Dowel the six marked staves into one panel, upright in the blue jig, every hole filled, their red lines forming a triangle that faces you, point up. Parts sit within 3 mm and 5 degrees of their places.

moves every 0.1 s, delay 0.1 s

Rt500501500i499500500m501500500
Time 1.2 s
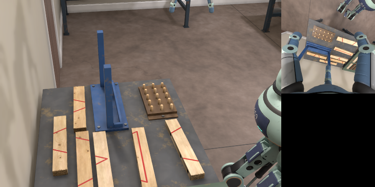C534 R548611562500600500503500400143t500418647i571541647m429541647e625539521

R498504495500502500500t500512500i490494500m510494500
R494511488500506499500
R489520478500510499500t500510499i491495499m509495499
R484528469500514499500t500507499i491495499m509495499
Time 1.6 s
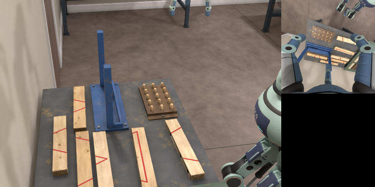C534 R546614559501600500497500400126t500429647i561535647m439535647e624539521

R482533463500517498500t500506500i490495500m510495500
R481535462500517498500t500505500i490494500m510494500
R481536461500518498500t500506500i489494500m511494500
R481536461500518498500t500507500i491495500m509495500
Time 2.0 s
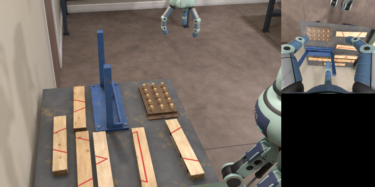C534 R539629543504600501472502404104t500437647i550529647m450529647e618540521

R481535462501518499500t500508500i496497500m504497500
R480536461501518499500t500509500i498498500m502498500
R480536460500518499500t500498500i498499500m502499500
R480535461500518499500t500507500i485491498m515491498
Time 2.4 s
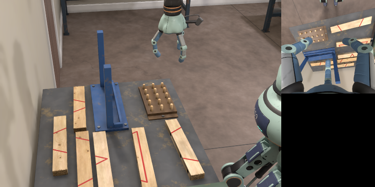C534 R530644525507600501448505415087t500447646i544525647m456525647e606544520

R480536461501518499500t500503500i499500500m501500500
R480536461502518499500t500505500
R480536461502518499500
R481536461501518499500
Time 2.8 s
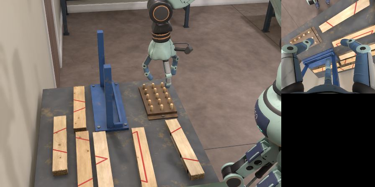C534 R522660508510599502427509432081t500450647i541524647m459524647e592551515

R480536460501518499500
R480536461502518499500
R480537461502518500500
R481537462502517500500
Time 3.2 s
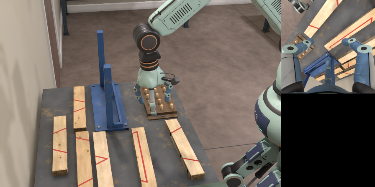C534 R514676491513599502412513455083t500450647i542525647m458525647e578563507

R481538463502517500500
R482537465502516500500
R486535471501513500500
R490533481500509500500
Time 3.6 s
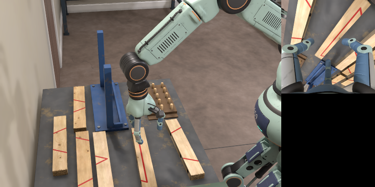C534 R507692475515599503404515478083t500450647i542525647m458525647e566579497

R494528491500505501500
R498521498
R500511500
R500505500
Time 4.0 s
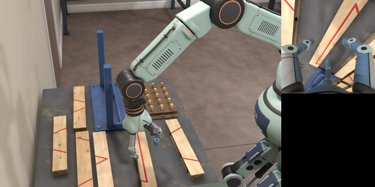C534 R505703471515599503402515485083t500450647i542525647m458525647e562588494

hold
hold
R500501500
R498507500
R496514500
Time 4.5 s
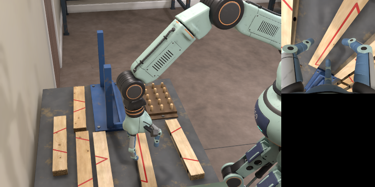C534 R505704471514599502402514485083t500450647i542525647m458525647e561589494

R496518500
R498519500
R500517500
R500514500
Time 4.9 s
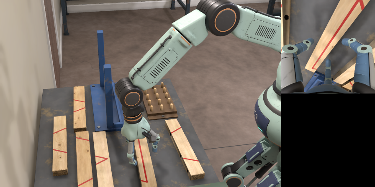C534 R503711471514599502402515485083t500450647i542525647m458525647e559594493

R499507500500500500500
hold
hold
hold
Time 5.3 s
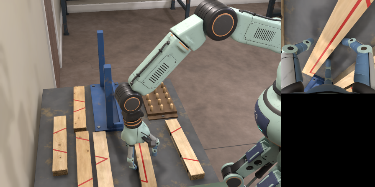C534 R503715471515599502402515485083t500450647i542525647m458525647e558597493

Rt500512500i490494500m510494500
hold
Rt500512500i490494500m510494500
Rt500501499i499499499m501499499
Rt500505498i496496498m504497498
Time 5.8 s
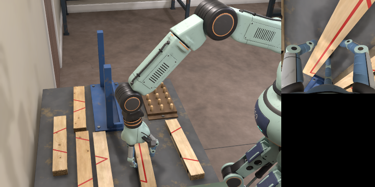C534 R503715471515599502402515485065t500459647i534521647m466520647e558597493

Rt500509497i491493497m509493497
Rt500511497i490492497m510493497
Rt500514497i489491497m510492497
R501496500t500515497i492491498m508491498
R501488500500500501500m505491498
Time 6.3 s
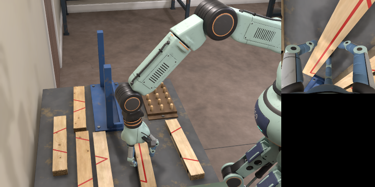C534 R503715471514599502402515485057t500460646i529519645m472519645e558597493

R501482500502503504500t500513498i492492498m508492498
R503481500505508509500
R505482499508512514500
R505484499509514518500
